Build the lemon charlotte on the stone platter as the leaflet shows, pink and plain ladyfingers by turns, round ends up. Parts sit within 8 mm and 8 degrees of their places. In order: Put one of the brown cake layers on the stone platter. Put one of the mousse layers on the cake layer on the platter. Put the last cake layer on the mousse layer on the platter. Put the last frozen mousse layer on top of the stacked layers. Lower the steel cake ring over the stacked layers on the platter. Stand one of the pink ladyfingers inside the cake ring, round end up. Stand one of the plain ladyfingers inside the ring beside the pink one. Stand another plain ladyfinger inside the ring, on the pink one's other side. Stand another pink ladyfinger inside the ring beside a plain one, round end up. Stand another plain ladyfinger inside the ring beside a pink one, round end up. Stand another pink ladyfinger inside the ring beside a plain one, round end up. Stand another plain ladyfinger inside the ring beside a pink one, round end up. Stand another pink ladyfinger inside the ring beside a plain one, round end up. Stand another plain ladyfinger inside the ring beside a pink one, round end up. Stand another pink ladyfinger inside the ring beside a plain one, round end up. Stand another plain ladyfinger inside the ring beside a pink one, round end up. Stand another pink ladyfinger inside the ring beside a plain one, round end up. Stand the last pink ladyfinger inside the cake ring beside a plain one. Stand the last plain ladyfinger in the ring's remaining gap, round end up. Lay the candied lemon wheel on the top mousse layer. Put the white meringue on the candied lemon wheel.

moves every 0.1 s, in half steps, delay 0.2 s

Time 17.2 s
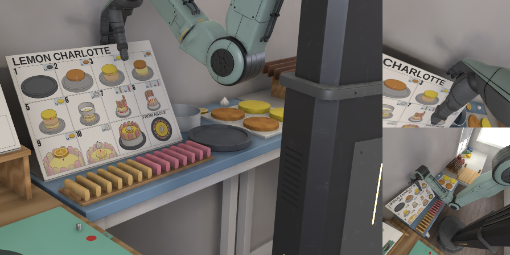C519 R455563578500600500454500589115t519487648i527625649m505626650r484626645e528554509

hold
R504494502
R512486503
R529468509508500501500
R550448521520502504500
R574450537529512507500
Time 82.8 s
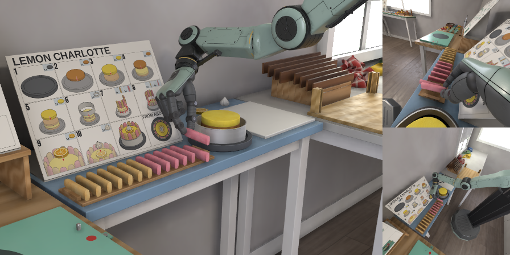C519 R503609561525591467425497433000t519546648i521571650m508553577r486550569e567541545

R515464533501490554500
R523458534503492556500
R533454535505492554500
R540452536509490553500
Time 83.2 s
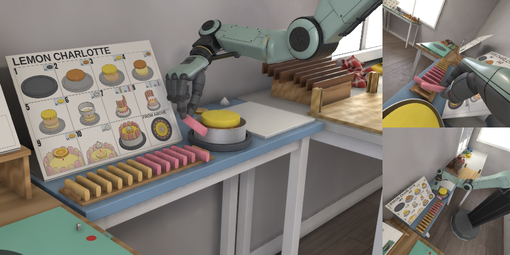C519 R503601568491595469437471428000t519546648i521571650m508554576r486552567e576547545

R542454536515490553500
R546456538519492550500
R548464538525492548500
R548472536530492545500
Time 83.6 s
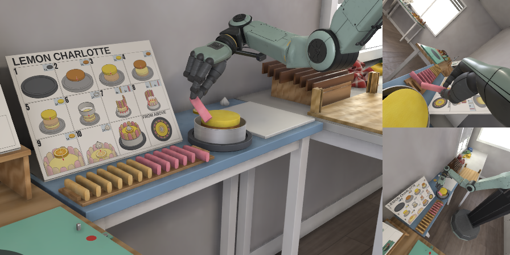C519 R510590576456587477458457420000t519546648i521571650m508554576r486552567e588554544

R546480536534492541500
R546488536538494537500
R544494536541494534500
R544496536543494532500
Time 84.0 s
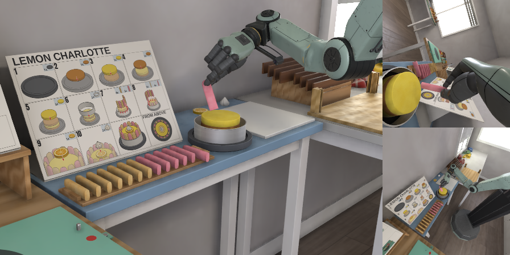C519 R519583585431572493475467409000t519546648i521571650m508554576r486552567e597558542

R541500532541494530500
R537504529538492525500
R526512520528494516500
R515516511515496509500
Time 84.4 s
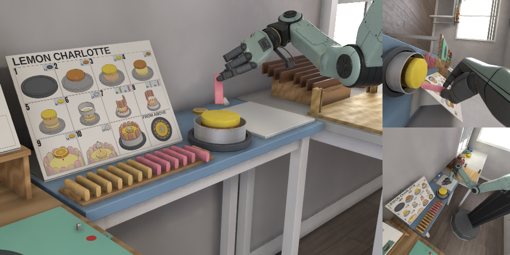C519 R528582593415552509485493401000t519546648i521571650m508554576r486552567e605562538

R504512504t502510497i501492498
hold
R500500500
hold
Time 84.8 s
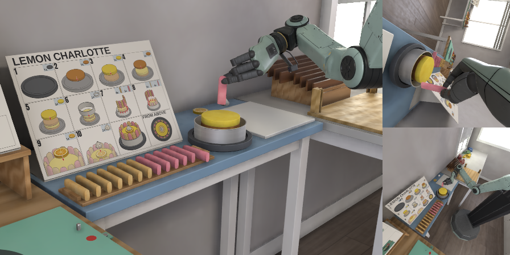C519 R531584595412546512488503401000t519546648i521572650m508554576r486552567e607563538

R502502500
R502514504498494498500
R503528508496490496500
R500528504
R500524496
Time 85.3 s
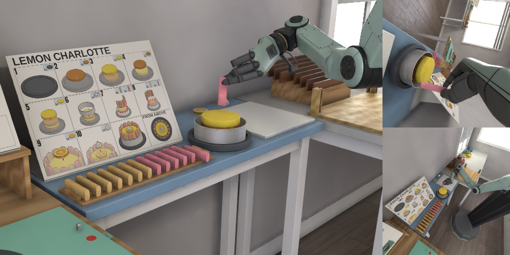C519 R531586595412547510490502401000t519546648i521572650m508554576r486552567e607562539

R499522494
R502522498
R500522504496500500500
R501522510492500501500
